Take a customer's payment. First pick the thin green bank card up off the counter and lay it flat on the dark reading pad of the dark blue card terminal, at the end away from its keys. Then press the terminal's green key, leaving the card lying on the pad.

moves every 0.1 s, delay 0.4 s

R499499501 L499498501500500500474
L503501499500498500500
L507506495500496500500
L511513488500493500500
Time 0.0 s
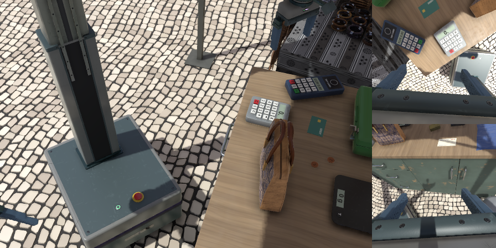C550 R422687326574567503492513401110e337655403 L576674473500600500414500450110e566580554

L518522481500490499500
L523529474500487499500
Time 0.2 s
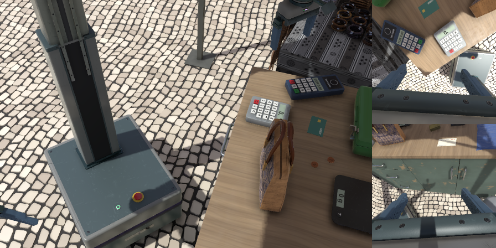C550 R422687326574567503492513401110e337655403 L576674473500600500414500450110e566580554

L527535468500484499500
L529539465500482499500
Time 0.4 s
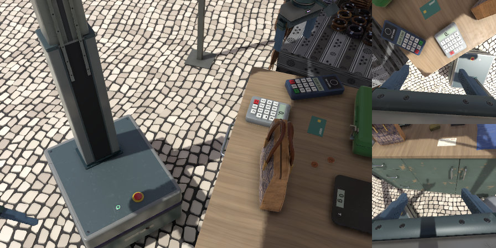C550 R422687326574567503492513401110e337655403 L578675472500600500415500447089e563589556

L530542465500482499500
R499499500 L529544467500482499500
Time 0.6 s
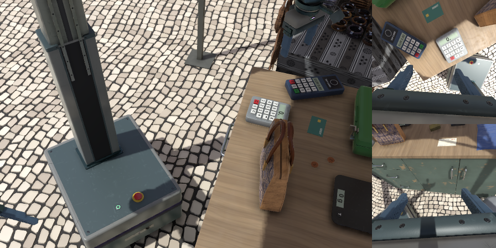C550 R422687326574567503492513401110e337655403 L581679468500600500419500441084e557607555

L528547470500481499500
L526550473500481499500
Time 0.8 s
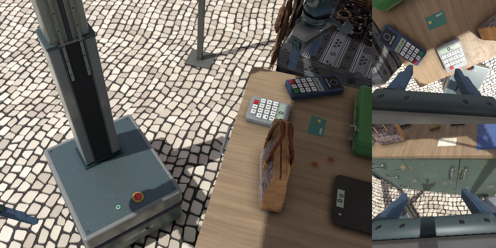C550 R422687326574568503492513401110e337655403 L586686462500600500425500434084e551625547

L523553477500482499500
L519553481500484499500
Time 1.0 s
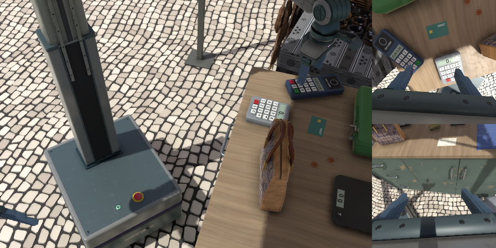C550 R422687326574567503492513401110e337655403 L592694455500600500433500426084e546637536

L513546487500488499500
L509535493
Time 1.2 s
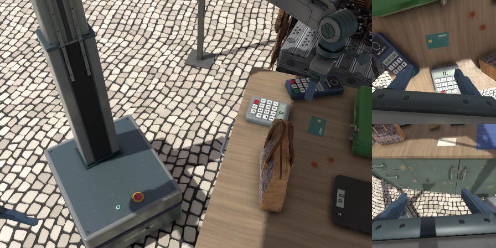C550 R422687326574567503492513401110e337655403 L597703450499600500442500418084e543644525

L505520498500497498500
hold
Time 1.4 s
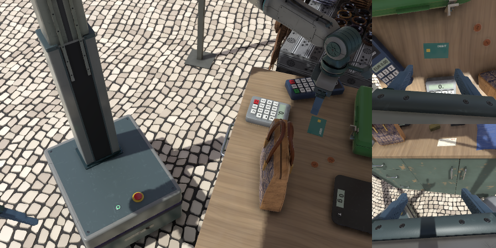C550 R422687326574567503492513401110e337655403 L601713445499600500452499412084e541648515

L501501501
hold
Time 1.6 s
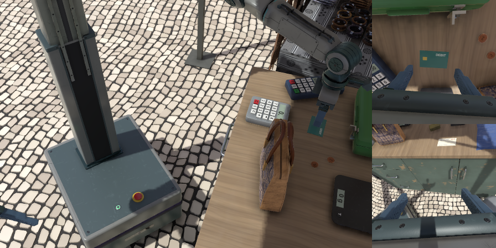C550 R422687326574567503492513401110e337655403 L603721443499600500458500409084e540650507

hold
hold
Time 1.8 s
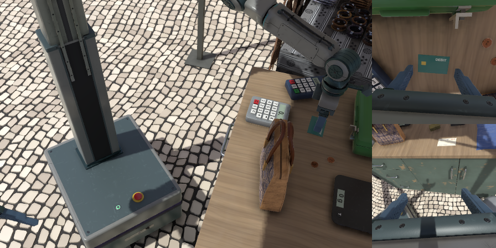C550 R422687326574567503492513401110e337655403 L604725442500600500459500409084e539650503

hold
L499498501
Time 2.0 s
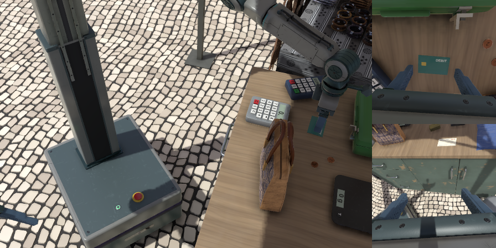C550 R422687326574567503492513401110e337655403 L604725442500600500459500409084e539650503

L499497502
hold
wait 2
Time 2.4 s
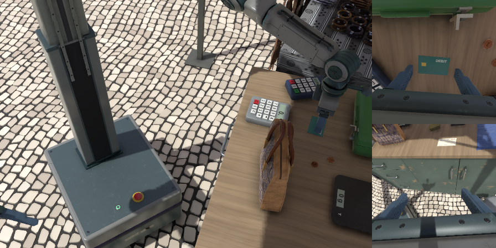C550 R422687326574567503492513401110e337655403 L604725442500600500459500409084e539650503

L500503501
L499508501
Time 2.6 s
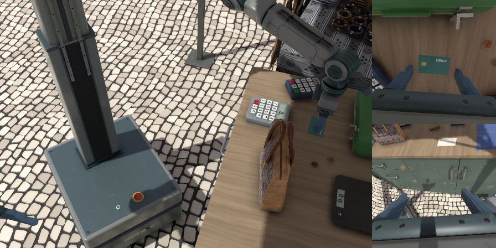C550 R422687326574567503492513401110e337655403 L604725442500600500459500409084e539650503

L499515501
L499519501
L499518500
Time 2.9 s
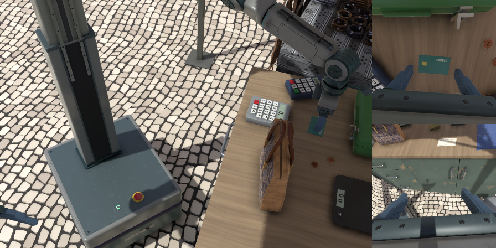C550 R422687326574567503492513401110e337655403 L604725443500600500459500409084e539650504

L499513501
L499506501
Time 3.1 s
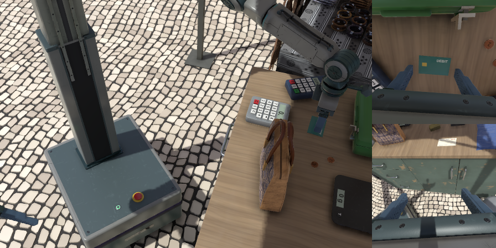C550 R422687326574567503492513401110e337655403 L604726443500600500459500409084e539651503

hold
hold
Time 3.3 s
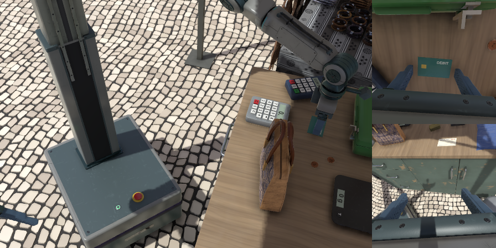C550 R422687326574567503492513401110e337655403 L604729443500600500459500409084e539651501

hold
L498501497500500500492
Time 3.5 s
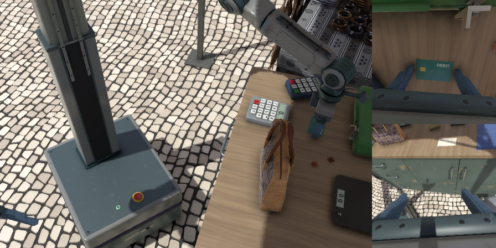C550 R422687326574567503492513401110e337655403 L604732443500600500459500409084e538651500

L496501492
L493501484500499500500
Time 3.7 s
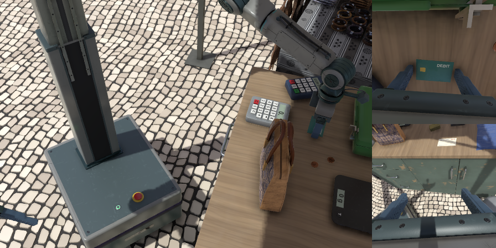C550 R422687326574567503492513401110e337655403 L604732443501600500459500409084e538651500

L489501476
L487501471
L486501468
